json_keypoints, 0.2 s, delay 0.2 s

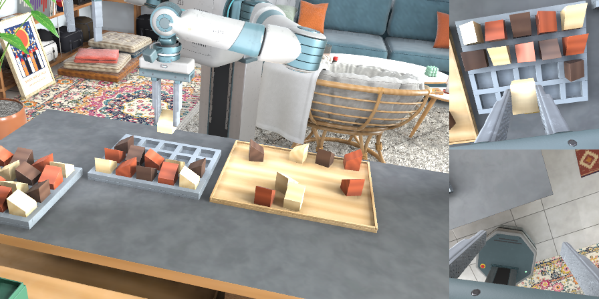R 514 -93 257, 0 0 -100, 0 -100 0, 128. L 573 336 126, -1 0 -100, 46 -89 -1, 39. Base. Camera 1329 1114 620, -70 -54 -47, -64 77 7
{"right": {"points": [514.3, -92.7, 376.5, 514.0, -19.0, 256.4, 514.0, -167.0, 256.7]}, "left": {"points": [574.8, 335.7, 246.1, 586.9, 310.0, 125.8, 560.0, 362.4, 126.3]}, "base": [0.0, 0.0, 0.000]}

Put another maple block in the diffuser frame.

{"right": {"points": [514.4, -93.1, 376.8, 514.1, -19.3, 256.7, 514.1, -167.3, 256.9]}, "left": {"points": [610.2, 282.6, 221.8, 620.6, 262.0, 101.7, 599.3, 303.7, 101.8]}, "base": [0.0, -0.2, -0.001]}
